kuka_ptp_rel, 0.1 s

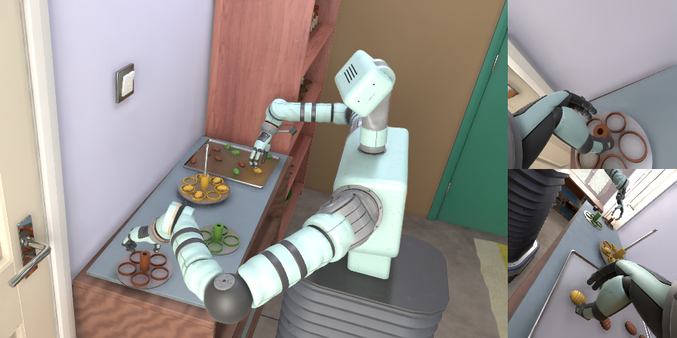R joints 9 80 -9 94 137 -79 -49, 408 -423 54, 0 2 -100, 35 94 1, 36, tips 12 16 105, 18 64 106, 4 64 105. L joints 54 67 -53 111 62 -66 102, 551 208 86, 7 -35 -93, -98 -21 0, 45, tips 13 -10 104, 18 -68 106, 4 -68 105. Torso joints 222. Base. Camera 94 1142 948, 18 -85 -50, -95 -27 12

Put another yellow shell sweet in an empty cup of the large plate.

R: GRIP(35.6)
L: GRIP(45.3)
